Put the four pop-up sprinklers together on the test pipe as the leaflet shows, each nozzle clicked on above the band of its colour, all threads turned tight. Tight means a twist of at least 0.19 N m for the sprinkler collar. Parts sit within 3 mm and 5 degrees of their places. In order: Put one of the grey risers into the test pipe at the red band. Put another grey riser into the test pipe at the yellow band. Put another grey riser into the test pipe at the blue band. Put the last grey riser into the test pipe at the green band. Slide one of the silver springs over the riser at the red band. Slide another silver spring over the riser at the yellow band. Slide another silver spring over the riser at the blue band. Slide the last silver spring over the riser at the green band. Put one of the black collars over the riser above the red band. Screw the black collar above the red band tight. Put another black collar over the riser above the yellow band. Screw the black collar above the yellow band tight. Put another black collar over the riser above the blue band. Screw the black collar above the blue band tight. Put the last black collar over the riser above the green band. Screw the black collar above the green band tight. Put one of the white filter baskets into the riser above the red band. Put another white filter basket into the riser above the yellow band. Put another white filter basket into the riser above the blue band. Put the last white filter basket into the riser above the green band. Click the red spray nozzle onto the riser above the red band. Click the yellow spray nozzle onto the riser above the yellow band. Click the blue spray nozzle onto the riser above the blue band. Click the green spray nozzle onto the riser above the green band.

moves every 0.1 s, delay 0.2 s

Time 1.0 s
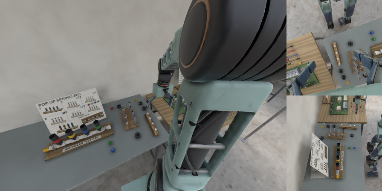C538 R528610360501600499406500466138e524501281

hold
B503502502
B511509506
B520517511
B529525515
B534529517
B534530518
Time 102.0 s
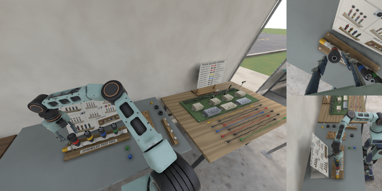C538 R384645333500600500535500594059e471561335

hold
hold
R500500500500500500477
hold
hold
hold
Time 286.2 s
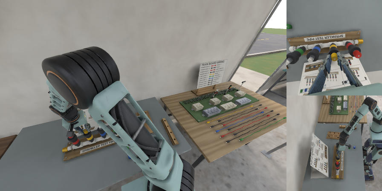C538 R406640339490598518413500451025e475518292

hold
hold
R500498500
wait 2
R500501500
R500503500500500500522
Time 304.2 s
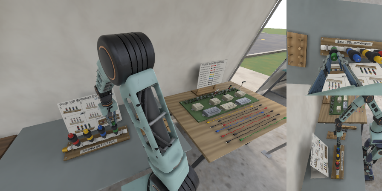C538 R447640356499600501423500436024e491514303

R501507499
hold
hold
R501503499
R501499499
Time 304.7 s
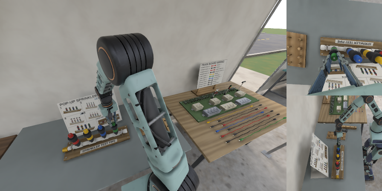C538 R447641356499600501423500436024e491514304

R501497500
R500496500
hold
hold
R500501500
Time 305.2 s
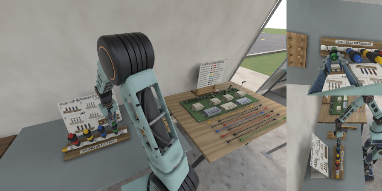C538 R448640355500600500423500436024e492514303

R500503500500500500522
hold
hold
hold
hold
hold
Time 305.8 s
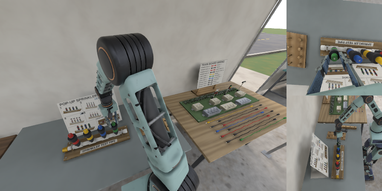C538 R448641355500600500423500436047e491514304

R500499500
R500494500
R500486500
R501472499
R501459498500502500500
R503453496500506500500
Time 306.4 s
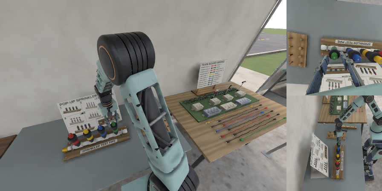C538 R448637355500600500423500436047e494512301

R505455495499509500500
R507464493499513500500
R508476491499516499500
R507486491499515499500
R505494493500512500500
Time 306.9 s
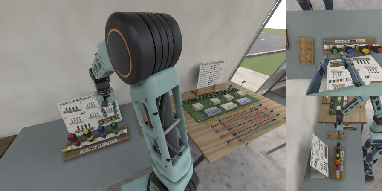C538 R450614353499600500413500450047e502506290

R504498495500509500500
R503500497500506500500
hold
hold
hold
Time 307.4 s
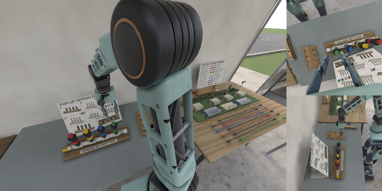C538 R453611350500600500406500467047e505504288

hold
hold
hold
hold
hold
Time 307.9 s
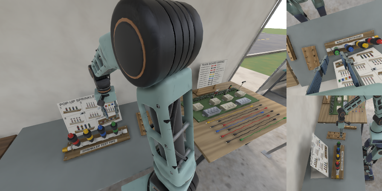C538 R453611350500600500406500467047e504505288

hold
hold
hold
hold
hold
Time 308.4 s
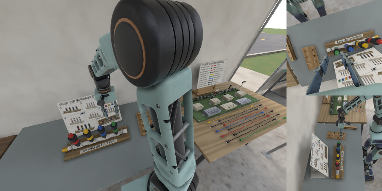C538 R453611350500600500406500467047e504505288

done
